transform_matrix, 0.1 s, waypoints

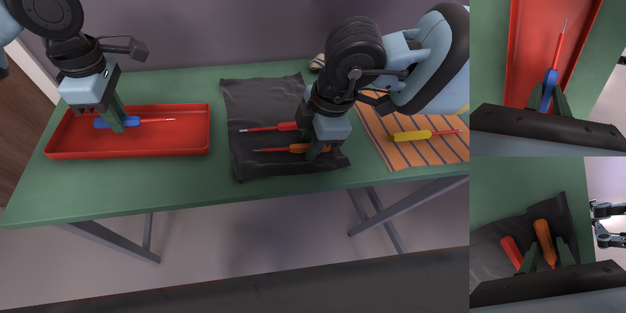R 462 -199 16, 0 -1 -100, -100 8 0, 34. L 534 186 70, -1 1 -100, -100 4 1, 22. Base. Head -7 56. Camera 214 -9 381, 55 -7 -83, -12 -99 0
right matrix: -0.082 -0.997 -0.004 0.462 -0.997 0.082 -0.006 -0.199 0.006 0.003 -1.000 0.016; gripper: 0.034
left matrix: -0.040 -0.999 -0.006 0.534 -0.999 0.040 0.010 0.186 -0.010 0.007 -1.000 0.070; gripper: 0.022
base: 0.000 0.000 0.000
head: -0.121 0.979

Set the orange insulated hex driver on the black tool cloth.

right matrix: -0.081 -0.997 -0.004 0.462 -0.997 0.081 -0.006 -0.198 0.006 0.004 -1.000 0.013
left matrix: -0.040 -0.999 -0.006 0.534 -0.999 0.040 0.010 0.186 -0.010 0.007 -1.000 0.069; gripper: 0.009
head: -0.114 0.975
